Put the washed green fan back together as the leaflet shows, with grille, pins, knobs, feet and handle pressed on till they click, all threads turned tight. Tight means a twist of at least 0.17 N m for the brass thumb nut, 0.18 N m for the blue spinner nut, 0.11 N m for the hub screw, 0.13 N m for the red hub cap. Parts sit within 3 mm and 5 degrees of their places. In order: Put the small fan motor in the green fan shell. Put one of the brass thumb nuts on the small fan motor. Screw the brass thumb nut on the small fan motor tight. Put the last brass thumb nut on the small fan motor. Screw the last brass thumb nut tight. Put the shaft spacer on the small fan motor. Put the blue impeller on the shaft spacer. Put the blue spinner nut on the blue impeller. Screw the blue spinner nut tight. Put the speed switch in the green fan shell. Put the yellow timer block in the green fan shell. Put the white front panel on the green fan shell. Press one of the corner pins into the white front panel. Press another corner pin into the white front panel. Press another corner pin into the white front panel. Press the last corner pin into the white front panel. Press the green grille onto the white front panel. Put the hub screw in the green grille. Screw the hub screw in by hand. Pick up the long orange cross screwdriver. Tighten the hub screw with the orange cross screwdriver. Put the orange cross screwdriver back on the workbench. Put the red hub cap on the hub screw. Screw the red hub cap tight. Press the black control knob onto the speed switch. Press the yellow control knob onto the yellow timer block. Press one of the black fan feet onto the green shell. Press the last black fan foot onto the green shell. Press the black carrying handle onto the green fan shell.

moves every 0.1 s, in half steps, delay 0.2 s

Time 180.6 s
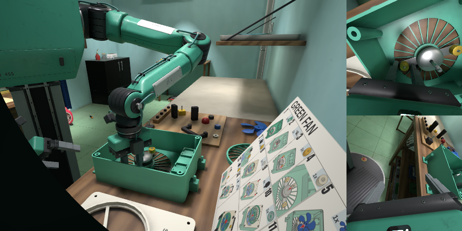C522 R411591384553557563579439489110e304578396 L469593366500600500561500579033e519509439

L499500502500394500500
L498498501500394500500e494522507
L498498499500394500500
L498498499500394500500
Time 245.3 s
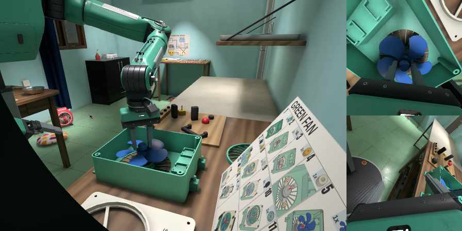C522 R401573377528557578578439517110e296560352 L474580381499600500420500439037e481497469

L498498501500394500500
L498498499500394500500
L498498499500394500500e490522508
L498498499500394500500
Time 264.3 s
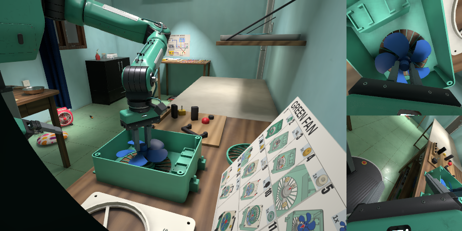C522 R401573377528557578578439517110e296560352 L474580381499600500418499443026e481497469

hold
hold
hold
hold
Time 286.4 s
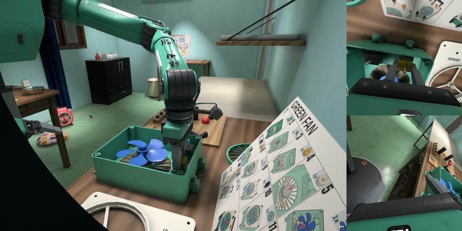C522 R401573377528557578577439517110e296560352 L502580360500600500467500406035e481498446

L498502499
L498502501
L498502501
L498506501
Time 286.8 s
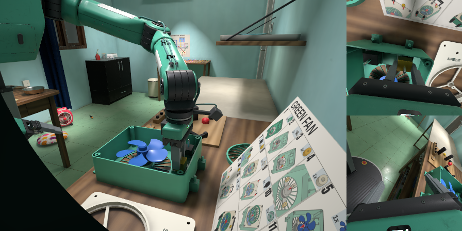C522 R401573377528557578577439517110e296560352 L502580360500600500467500406035e481498446

L498510501502500501500
L498498499500500500500
hold
hold
L498498501
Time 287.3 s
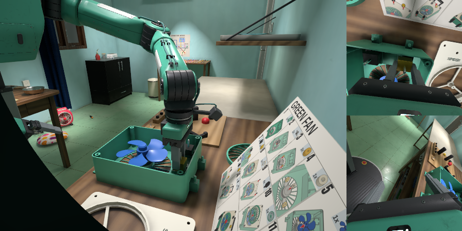C522 R401573377528557578577439517110e296560352 L502580360500600500467500406035e481498446

hold
hold
L498500499502500501500
L500502500504500501500
hold
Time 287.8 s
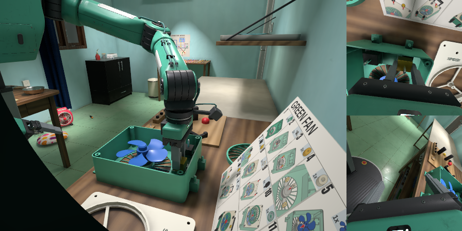C522 R401573377528557578577439517110e296560352 L502580360500600500467500406035e481498446

L499502502
hold
L499502504
L497502503
hold
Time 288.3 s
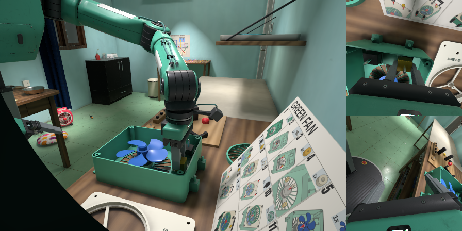C522 R401573377528557578577439517110e296560352 L502580360499600501467501406035e481498446

L495502503
hold
L496502501
hold
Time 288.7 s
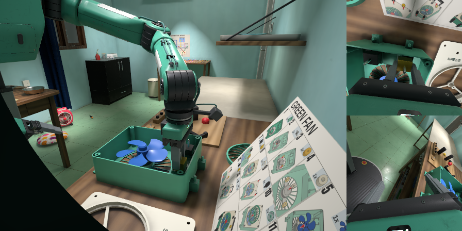C522 R401573377528557578577439517110e296560352 L502580360500600501467501406035e481498446

L496502499
hold
L498502499
L500502500
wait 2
L499502502
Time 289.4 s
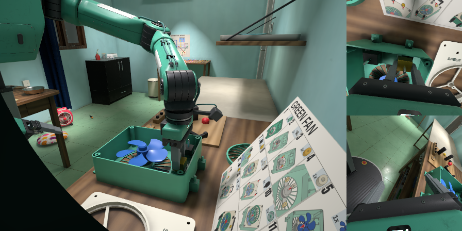C522 R401573377528557578577439517110e296560352 L502580360499600501467501406035e481498445

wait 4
L497504503
hold
L497508503
L497512503
L498516501
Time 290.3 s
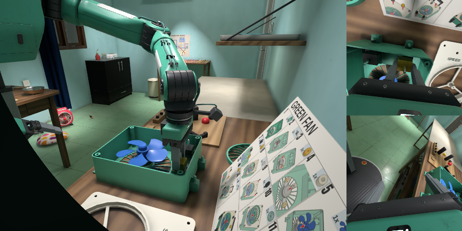C522 R401573377528557578577439517110e296560352 L502580360500600501467501406035e481498446

L498498501502500501500
hold
hold
hold
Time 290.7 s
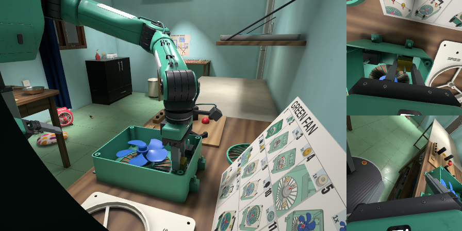C522 R401573377528557578578439517110e296560352 L502580360500600501467501406035e481498446

hold
hold
L498498501
L497496503
hold
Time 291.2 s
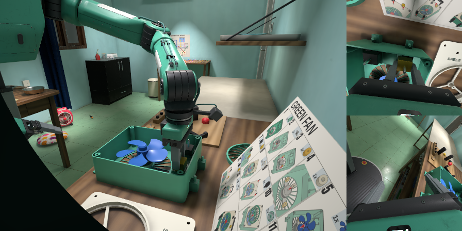C522 R401573377528557578577439517110e296560352 L502580360500600501467501406035e481498446

L499494502498500499500
L498494499
L498494499
hold
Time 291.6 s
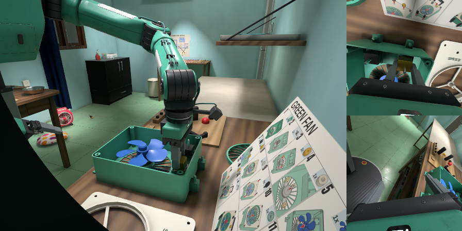C522 R401573377528557578577439517110e296560352 L502580360500600501467500406035e481498447

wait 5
L499500502
hold
L499500502
hold
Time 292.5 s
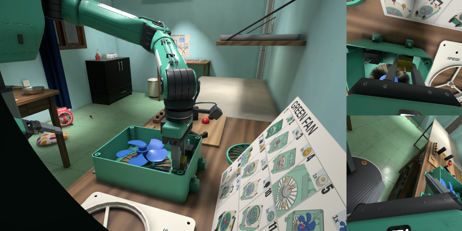C522 R401573377528557578577439517110e296560352 L502580360500600501467501406035e481498447

hold
hold
L498498499
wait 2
L498500499
hold
L498502499
L498502499
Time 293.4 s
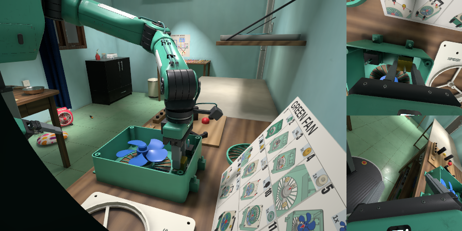C522 R401573377528557578577439517110e296560352 L502580360500600501467500406035e481498446

L498504501
L498506501
L498498499500500500500
hold
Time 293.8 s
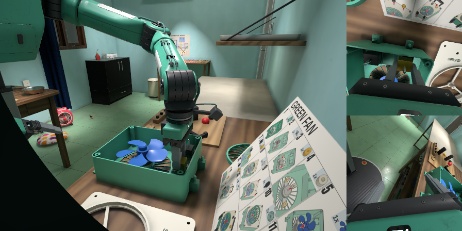C522 R401573377528557578577439517110e296560352 L502580360500600501467501406035e481498446

hold
L498498501
hold
hold
L498500499502500501500
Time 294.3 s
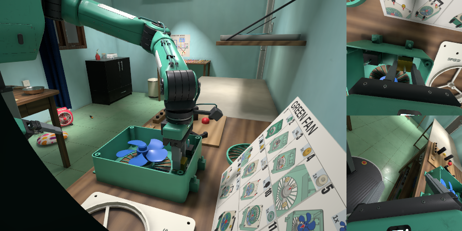C522 R401573377528557578577439517110e296560352 L502580360500600501467501406035e481498446

hold
L500500500
hold
L499502502
L497502503
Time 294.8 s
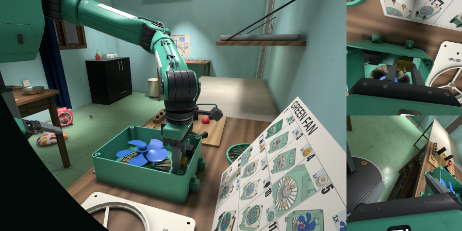C522 R401573377528557578577439517110e296560352 L503580360500600501467501406035e481498446

hold
L495500503
hold
L496500501
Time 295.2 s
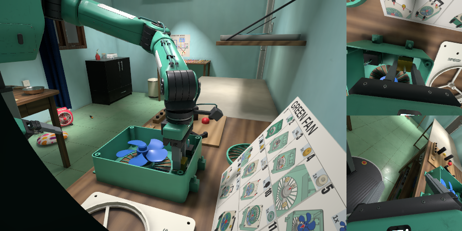C522 R401573377528557578577439517110e296560352 L503580360500600501467501406035e481498446

L497498497
L497498497
hold
L499498498
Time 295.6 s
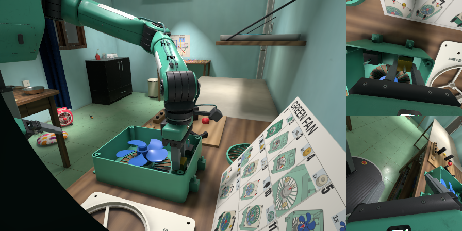C522 R401573377528557578577439517110e296560352 L502581360500600502467502406035e481499446

hold
L501498498
hold
hold
hold
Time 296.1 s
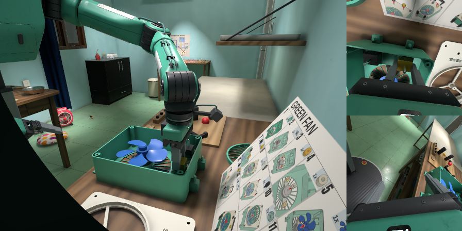C522 R401573377528557578577439517110e296560352 L502581360500600502467502406035e481499445

hold
L498498499
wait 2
L498502499
L498506499
L498508499
L498508499
L498506499
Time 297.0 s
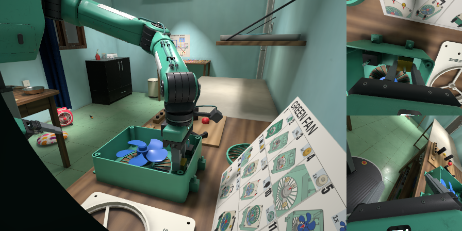C522 R401573377528557578577439517110e296560352 L502582360500600502467502406035e481499445

L498498499
hold
hold
hold
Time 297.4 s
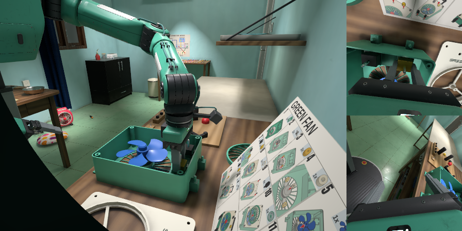C522 R401573377528557578577439517110e296560352 L502582360500600502467501406035e481500445

hold
hold
L498498499500500500510
hold
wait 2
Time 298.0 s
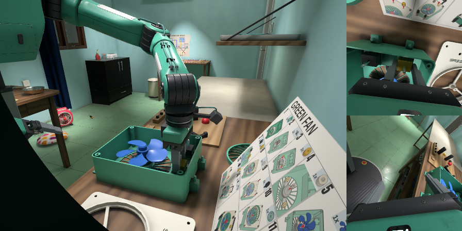C522 R401573377528557578577439517110e296560352 L502582360500600502467501406045e481500445

L498492501
L498476501
L495456497
L482440483
L466438466500510500487
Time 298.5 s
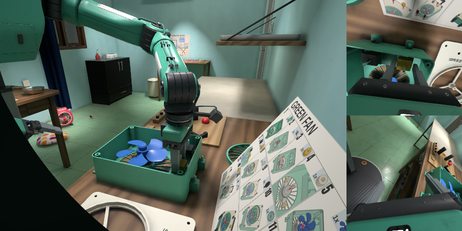C522 R401573377528557578577439517110e296560352 L502579360500600502467502406045e481498446

L450464445500540500500
L439498432500566500500e492496438
L435516427500576500500e486502428
L435518427498578499500e482508429
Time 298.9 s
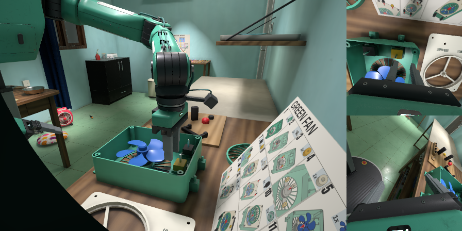C522 R401573377528557578577439517110e296560352 L494570351500600501449501414032e481495438

L434520429498580499500e477510430
L436518429498580499500e475506429
L434518429498578499500
L434520429500578500500
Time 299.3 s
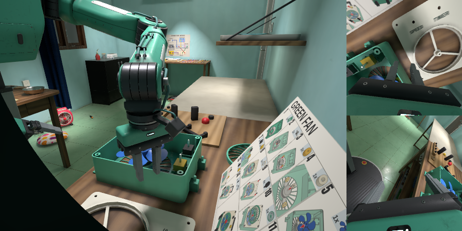C522 R401573377528557578577439517110e296560352 L479575334500600500407500463032e477496423

L436524431500578500500
L442524437498572499500
L456530455498552499500
L475530477500528500500
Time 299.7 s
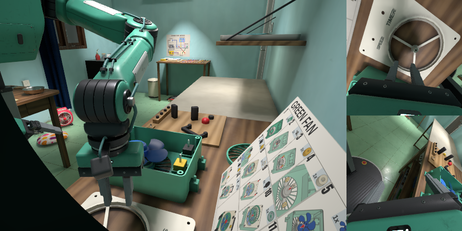C522 R401573377528557578577439517110e296560352 L468580320500600500401500512032e469499408

L490520491500512500500
L497506497
L498500501498500499500
hold
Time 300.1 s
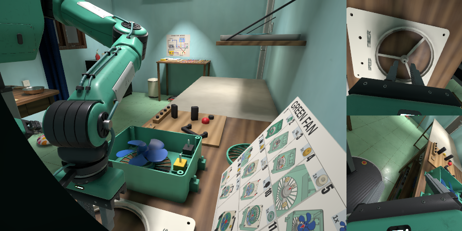C522 R401573377528557578577439517110e296560352 L463585315500600500405500532032e465502403

hold
L499508504e499498496
L498520506
L499530504
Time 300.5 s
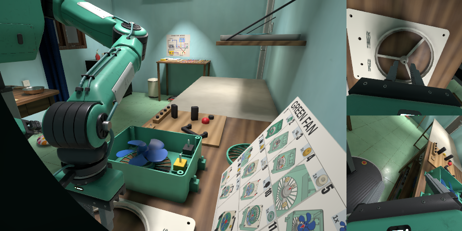C522 R401573377528556578577439517110e296560352 L463585315500600500405500531032e465501403

L499536504
L499532502
L499520502
L498508501
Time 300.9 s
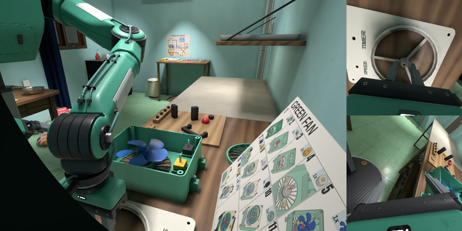C522 R401573377528557578577439517110e296560352 L463593315500600500405500531032e463505403

hold
hold
L499498502500500500468
hold
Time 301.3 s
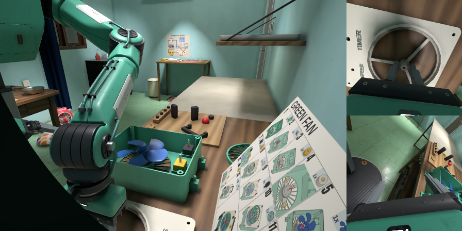C522 R401573377528556578577439517110e296560352 L463594315500600500405500531032e463506402

hold
hold
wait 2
L499478502
L499454502
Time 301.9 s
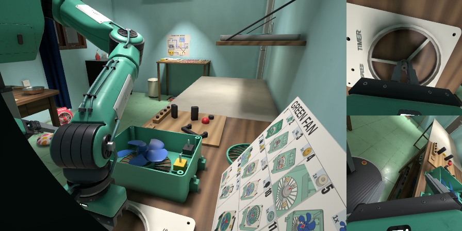C522 R401573377528556578577439517110e296560352 L463594315500600500405500531015e463506402

L499424502
L498404506e530450512
L504396518e538442522
L505404536e541448540
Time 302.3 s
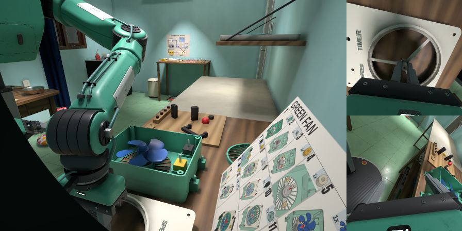C522 R401573377528556578577439517110e296560352 L463583316500600500405500531015e468499405

L511434569e545466564
L516464595e546480591
L519486608e542490600
L520494611e535492602
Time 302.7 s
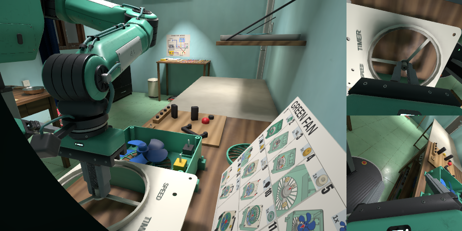C522 R401573377528556578577439517110e296560352 L464567326500600500405500531015e477490419

L518498612e529492603
L518498610e522492603
L518498610e516490604
L518500610500502500500e509490606
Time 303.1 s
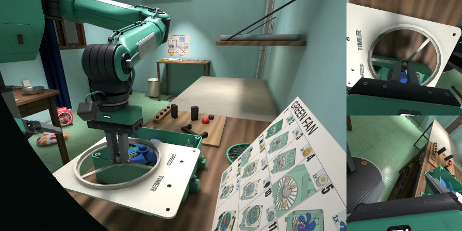C522 R401573377528556578577439517110e296560352 L468565349500600499405500531015e484488441

L518500610e503488604
L516504604
L510514577
L506524547
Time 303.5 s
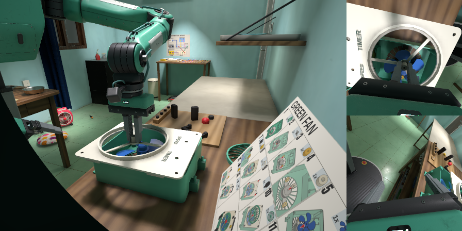C522 R401573377528557578577439517110e296560352 L473565372500600499405500532015e485486464

L503518521
L500506506
hold
hold
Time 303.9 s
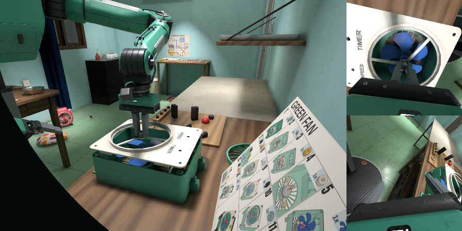C522 R401573377528557578578439517110e296560352 L474569381500600499405500532015e484487470

hold
hold
L498498499
hold
L496498499
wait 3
L498498499
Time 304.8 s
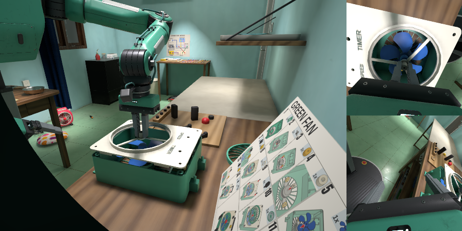C522 R401573377528557578577439517110e296560352 L474570381500600499405500532015e483487470

L500502500501500498500
L500506500
L498508499
L498506499
L498502501
hold
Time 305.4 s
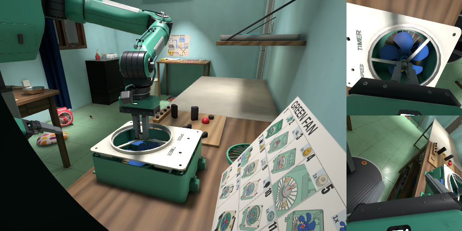C522 R401573377528557578578439517110e296560352 L474571381500600500405500532015e483488469

hold
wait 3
L498498499502500501500
L498502499
L499504498
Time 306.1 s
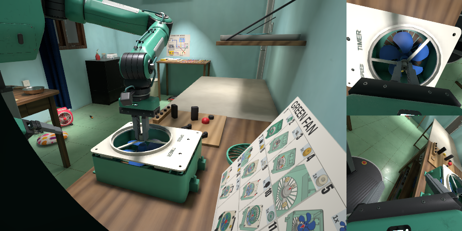C522 R401573377528557578577439517110e296560352 L474572381500600500405500532015e483488469

L498504499
L498502499
L498502501
L499504502
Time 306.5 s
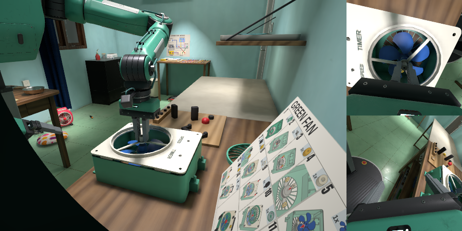C522 R401573377528557578577439517110e296560352 L474573381500600500405500532015e483489468

L499506502
L498508499
L498508499
L498498499
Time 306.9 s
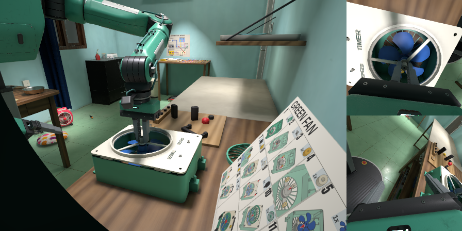C522 R401573377528557578577439517110e296560352 L474574381500600500405500532015e483490468

hold
hold
hold
hold
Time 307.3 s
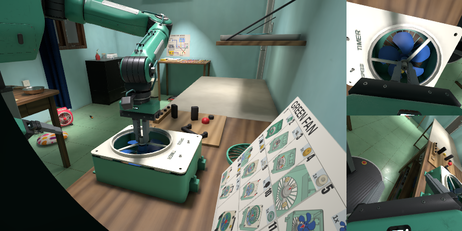C522 R401573377528557578577439517110e296560352 L474574381500600500405500532015e483490468

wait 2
L499500502
hold
L501500504
hold
L499500502501500498500
L498500501
hold
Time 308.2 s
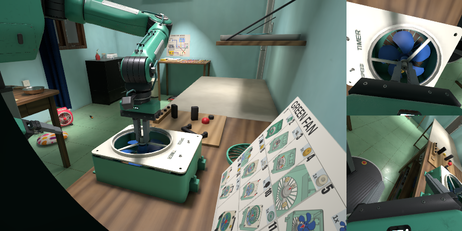C522 R401573377528557578577439517110e296560352 L474574382500600501405500532015e483490469

L496498501
L494498498
hold
L497498497
hold
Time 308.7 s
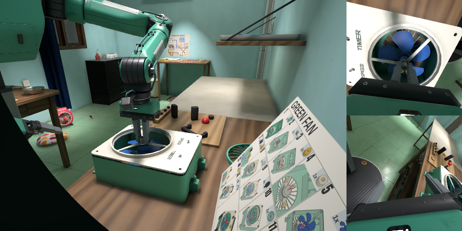C522 R401573377528557578577439517110e296560352 L474574382500600501405500532015e483490468

L499498498
hold
L501498498
hold
L500496500
hold
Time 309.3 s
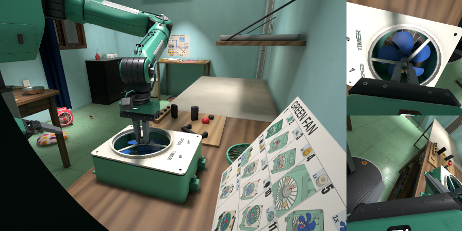C522 R401573377528557578578439517110e296560352 L474574381500600501405500532015e483490468

L500498500
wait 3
L498498499
hold
L498500501
L498502501
L498504501
L498504499
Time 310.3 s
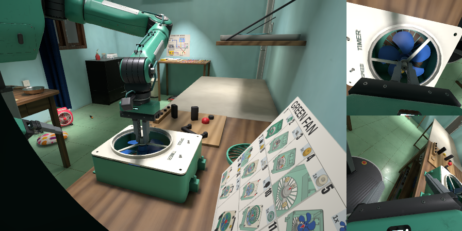C522 R401573377528557578577439517110e296560352 L474575381500600501405500532015e483490468

hold
L498498499
hold
hold
hold
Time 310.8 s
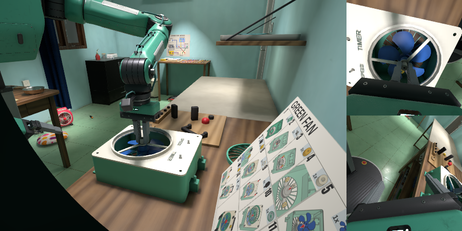C522 R401573377528557578577439517110e296560352 L474575381500600501405500532015e483490468

hold
hold
L498498499500500500510
hold
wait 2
